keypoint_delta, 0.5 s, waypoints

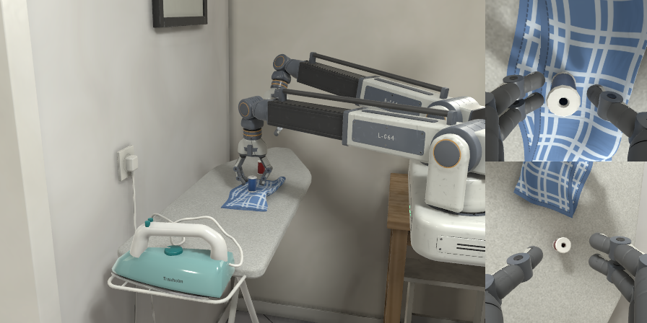R 90 408 1835, -25 88 -39, -97 -24 8, 45, tips 0 -32 146, 12 31 147, -12 30 147. L 34 530 1629, 2 99 10, 96 1 -27, 41, tips 0 29 146, 12 -28 146, -12 -30 147. Camera 1451, 0 28 96, 100 0 0

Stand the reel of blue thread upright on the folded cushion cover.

R500500499504501500495499501t500500500i500500500m500500500 L499481498511499497492499503t500506500i500494500m500495500
